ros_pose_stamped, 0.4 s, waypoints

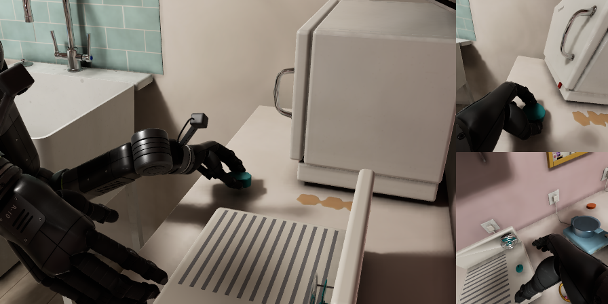R 453 -9 208, 39 66 -64, 79 -60 -14, 96, tips 15 -12 123, 21 106 124, 4 106 125, -13 107 122, -28 104 102. L 419 482 37, 69 28 -67, 29 -95 -10, 38, tips 16 -20 124, 23 -71 125, 6 -74 125, -10 -40 65, -21 -39 59. Camera 698 -391 533, -29 85 -43, 95 32 0
right_pose: {position: {x: 0.4532, y: -0.0086, z: 0.2084}, orientation: {x: -0.824, y: -0.375, z: -0.349, w: 0.242}}
right_gripper: {position: 0.0960}
right_thumb: {thumb_x: 0.0149, thumb_y: -0.0120, thumb_z: 0.1231}
right_index: {index_x: 0.0211, index_y: 0.1056, index_z: 0.1242}
right_middle: {middle_x: 0.0039, middle_y: 0.1063, middle_z: 0.1253}
right_ring: {ring_x: -0.0125, ring_y: 0.1067, ring_z: 0.1216}
right_little: {little_x: -0.0281, little_y: 0.1044, little_z: 0.1022}
left_pose: {position: {x: 0.4187, y: 0.4821, z: 0.0371}, orientation: {x: -0.907, y: -0.115, z: -0.392, w: 0.103}}
left_gripper: {position: 0.0378}
left_thumb: {thumb_x: 0.0156, thumb_y: -0.0197, thumb_z: 0.1241}
left_index: {index_x: 0.0235, index_y: -0.0706, index_z: 0.1248}
left_middle: {middle_x: 0.0062, middle_y: -0.0743, middle_z: 0.1250}
left_ring: {ring_x: -0.0099, ring_y: -0.0401, ring_z: 0.0649}
left_little: {little_x: -0.0210, little_y: -0.0390, little_z: 0.0587}

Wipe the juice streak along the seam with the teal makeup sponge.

right_pose: {position: {x: 0.4541, y: -0.0085, z: 0.2080}, orientation: {x: -0.824, y: -0.375, z: -0.349, w: 0.242}}
left_pose: {position: {x: 0.4857, y: 0.4933, z: 0.0383}, orientation: {x: -0.897, y: -0.180, z: -0.383, w: 0.130}}
left_gripper: {position: 0.0103}
left_thumb: {thumb_x: 0.0156, thumb_y: -0.0297, thumb_z: 0.1228}
left_index: {index_x: 0.0225, index_y: -0.0644, index_z: 0.1242}
left_middle: {middle_x: 0.0061, middle_y: -0.0659, middle_z: 0.1234}
left_ring: {ring_x: -0.0099, ring_y: -0.0400, ring_z: 0.0609}
left_little: {little_x: -0.0200, little_y: -0.0396, little_z: 0.0548}
